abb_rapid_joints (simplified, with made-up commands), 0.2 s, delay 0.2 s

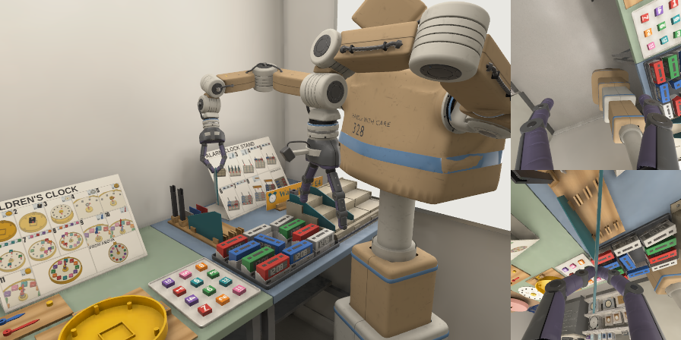R joints 112 59 -121 70 -74 34 -66, 419 -458 262, 7 36 -93, -98 21 0, 0, tips 0 -7 145, 0 7 146. L joints 118 23 -101 105 -84 25 -99, 368 180 338, 0 0 -100, 0 -100 0, 126, tips 0 75 146, 0 -74 147. Torso joints 667. Base. Camera 746 793 636, -34 -89 -29, -93 37 -3
T_ROB_R: MoveAbsJ [111.8,59.3,-121.0,69.6,-73.6,34.1,-66.2], v10, fine, tool0;
T_ROB_R: g_MoveTo 0.0;
T_ROB_R: Set_thumb [0.0,-7.5,145.4];
T_ROB_R: Set_index [0.0,7.2,146.1];
T_ROB_L: MoveAbsJ [118.1,22.9,-100.7,105.3,-83.6,24.8,-98.5], v10, fine, tool0;
T_ROB_L: g_MoveTo 126.1;
T_ROB_L: Set_thumb [0.0,74.6,146.0];
T_ROB_L: Set_index [0.0,-74.1,146.5];
Set_torso [667.2];
Set_base [0.0,0.0,0.0];

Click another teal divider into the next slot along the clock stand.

T_ROB_R: MoveAbsJ [111.8,59.1,-121.0,69.3,-73.6,34.2,-66.3], v300, fine, tool0;
T_ROB_R: Set_thumb [0.0,7.1,138.3];
T_ROB_R: Set_index [0.0,-14.8,133.9];
T_ROB_L: MoveAbsJ [118.1,22.8,-100.8,105.1,-83.6,24.8,-98.6], v100, fine, tool0;
Set_base [1.9,47.8,-10.1];
